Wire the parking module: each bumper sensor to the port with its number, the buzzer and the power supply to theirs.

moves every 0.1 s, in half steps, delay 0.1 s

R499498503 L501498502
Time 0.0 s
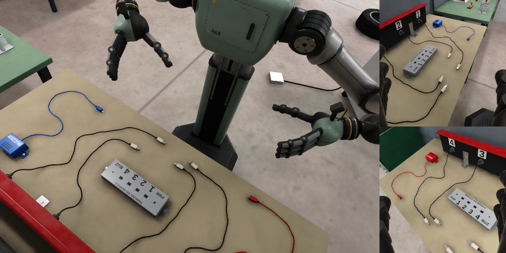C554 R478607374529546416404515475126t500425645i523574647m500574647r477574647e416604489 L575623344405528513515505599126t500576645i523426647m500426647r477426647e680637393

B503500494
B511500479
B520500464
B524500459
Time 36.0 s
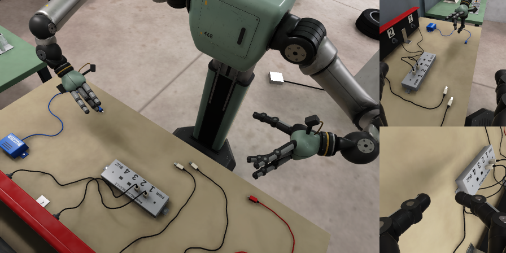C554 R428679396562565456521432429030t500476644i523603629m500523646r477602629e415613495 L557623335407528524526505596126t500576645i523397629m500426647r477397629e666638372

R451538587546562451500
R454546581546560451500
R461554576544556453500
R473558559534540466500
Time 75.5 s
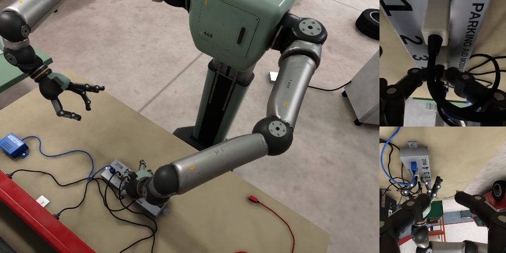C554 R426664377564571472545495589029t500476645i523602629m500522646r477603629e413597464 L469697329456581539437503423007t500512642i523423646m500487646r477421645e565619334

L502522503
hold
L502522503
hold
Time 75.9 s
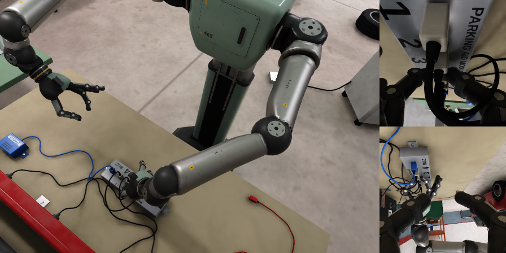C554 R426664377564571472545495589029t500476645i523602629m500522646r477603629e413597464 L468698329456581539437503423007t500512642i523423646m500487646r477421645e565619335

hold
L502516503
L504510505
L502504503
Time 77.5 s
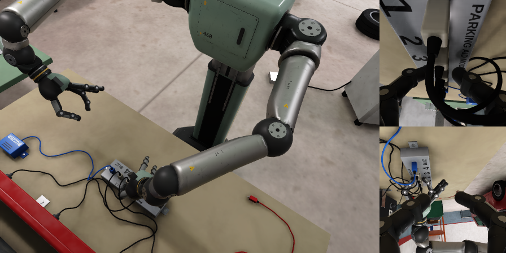C554 R425664377565571472545495589029t500476645i523602629m500522646r477603629e413597465 L468698329456581539437503423026t500522644i523400631m500479646r477400631e566619334

L506498501501500502500t500501500i500497497
L509484498m500502500
L516470495
L528454491m500501500
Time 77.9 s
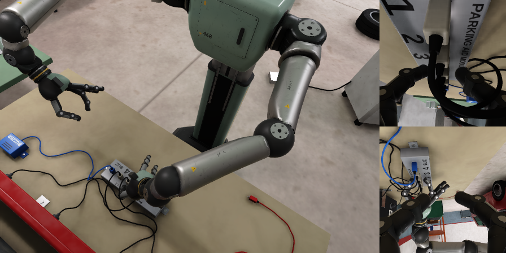C554 R425665377565571472545495589029t500476645i523602629m500522646r477603629e413597465 L469696329456580540437503423030t500525645i523399631m500477646r477397629e567619334

L541444488
L563436484504494499500
L586438484509486495500
L605446482520466487500
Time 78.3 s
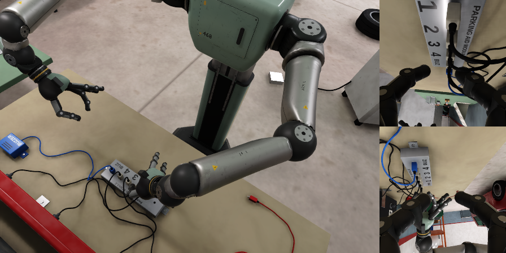C554 R425665377565571472545495589029t500476645i523602629m500522646r477603629e413597465 L480684326455580540439505421029t500524645i523399631m500477646r477397629e577614329

L612458484531448481500
L619470486541438478500
L617478487544434476500
L614486490546432474500
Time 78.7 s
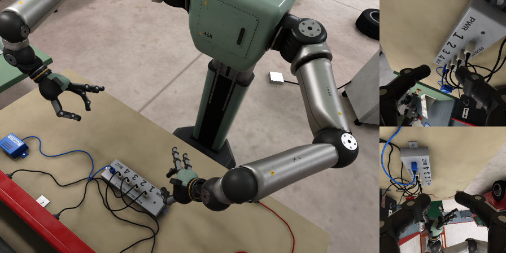C554 R426664377565571472545495589029t500476645i523602629m500522646r477603629e413597465 L504676322450577540477532408029t500524645i523399631m500477646r477397629e603616327

L612490491549432475500
L613496493552430475500
L612502494553430474500
L609508493555432473500
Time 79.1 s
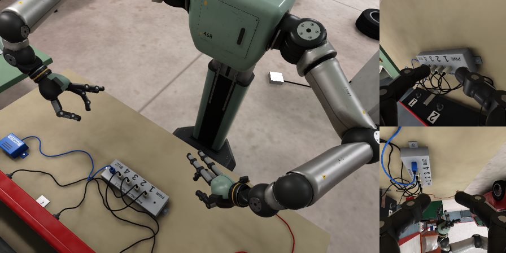C554 R425664376565571472545495589029t500476645i523602629m500522646r477603629e413597465 L528674320443572539531563429029t500524645i523399631m500477646r477397629e628619333

L609510493556432474500
L608514495559432474500
L609518496560432473500
L604522497560432473500
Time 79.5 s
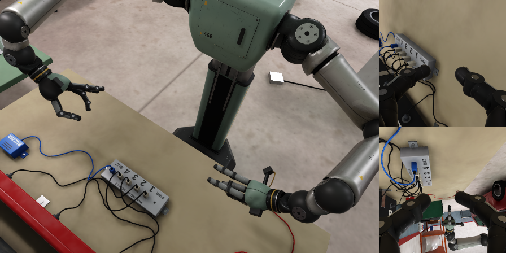C554 R426664376565571472545495589029t500476645i523602629m500522646r477603629e413597464 L551677318437567539568572485029t500524645i523399631m500477646r477397629e648617343

L602526497562434475500
L603532498563434476500
L598538499564436478500
L592546501564440478500
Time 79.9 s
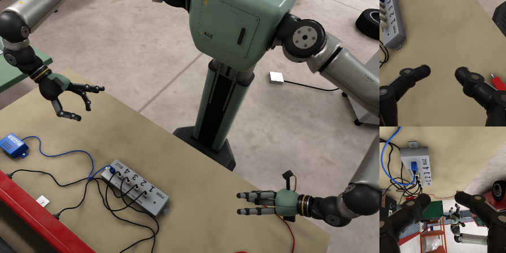C554 R426664376564571472545495589029t500476645i523602629m500522646r477603629e413597464 L574683317430562536570550551029t500524645i523399631m500477646r477397629e661612353

L584552503561446480500
L568558505546458484500
L548560506528474491500
L523552507512488496500
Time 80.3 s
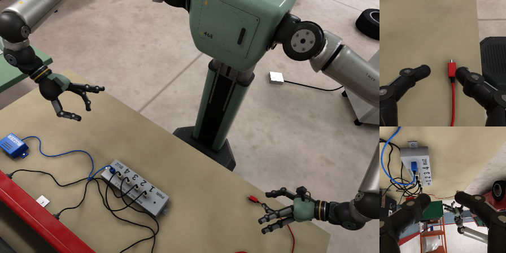C554 R426664376564571472545495589029t500476645i523602629m500522646r477603629e413597464 L590695317425557533549514586029t500524645i523399631m500477646r477397629e665610357

L506540508
L498522507
hold
L500498503
